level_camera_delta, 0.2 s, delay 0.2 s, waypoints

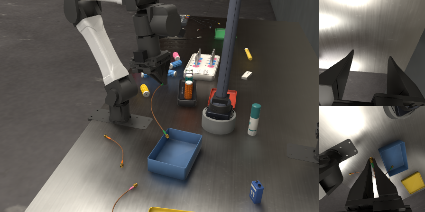R 14 400 849, 14 99 -8, 83 -16 -53, 8. L 333 429 391, -5 100 0, 94 5 -35, 75. Camera 558, 0 49 87, 100 0 0

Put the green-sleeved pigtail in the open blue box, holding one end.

R501500501500498500492
